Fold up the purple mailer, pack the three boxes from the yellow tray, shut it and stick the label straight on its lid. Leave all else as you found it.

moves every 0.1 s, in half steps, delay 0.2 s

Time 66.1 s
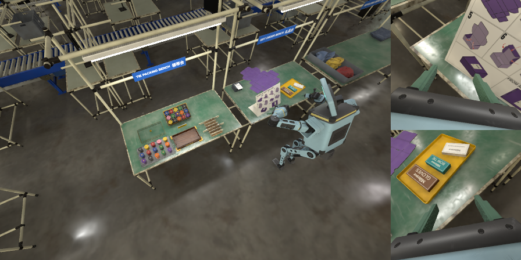C559 R850905623506573568600500491080e912904574 L714906558443573538555500583080e691851485

B509499501
B509499501
B510499500
B511498500
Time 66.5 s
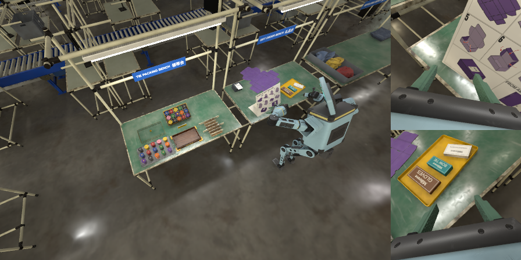C559 R848905626506573568600500491080e911904578 L712906562443573538555500583080e690851488

B511498500
B510499501
B510499501
B511499500
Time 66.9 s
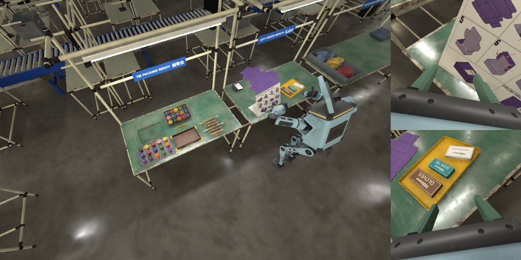C559 R847905631506573568600500491080e910904582 L711906566443573538555500583080e688851492

B511498500
B510498500
B510499501
B510499501
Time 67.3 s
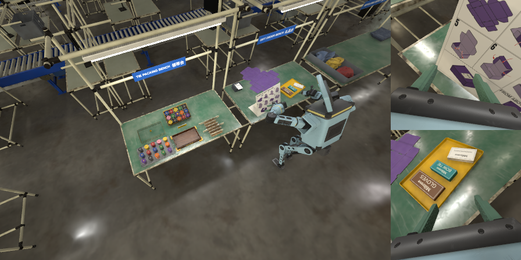C559 R845905635506573568600500491080e908904587 L709906570443573538555500583080e687851496

B509499501
B508499500
B507499500
B507499500
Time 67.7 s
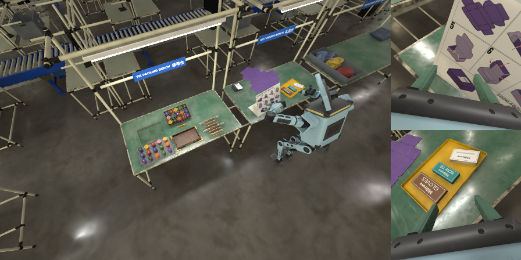C559 R844905639506573568600500491080e906904591 L708906573443573537555500584080e685851500

B506499500
B505499500
B504499500
B503500500
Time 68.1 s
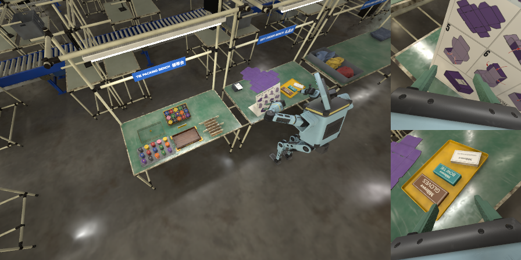C559 R843905642506573568600500491080e906904594 L707906577443573537555500584080e685851503

hold
B501500500
hold
hold
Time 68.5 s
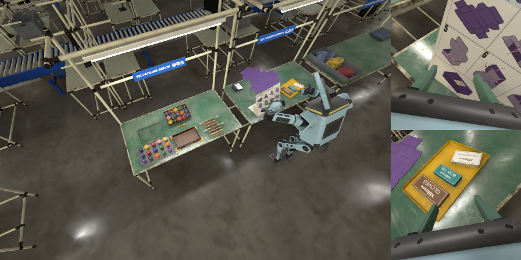C559 R842905643506573568600500491080e905904595 L706906578443573537555500584080e684851504

B501500501
hold
B502500500
hold
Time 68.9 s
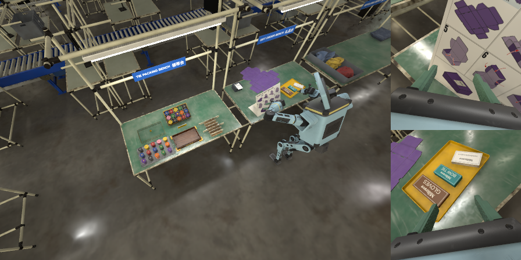C559 R842905643506573568600500491080e905904595 L706906578443573537555500584080e684851504

B502499500
B503499500
B503500500
B503500500
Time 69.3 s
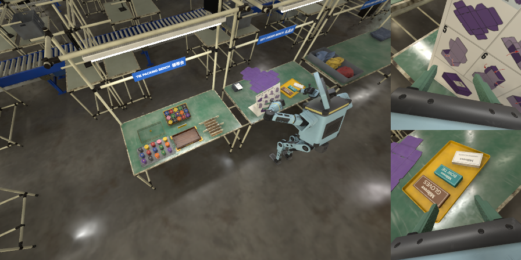C559 R842905644506573568600500491080e905904596 L706906578443573537555500584080e684851505

B504500500
B504499500
B504499500
B504499501
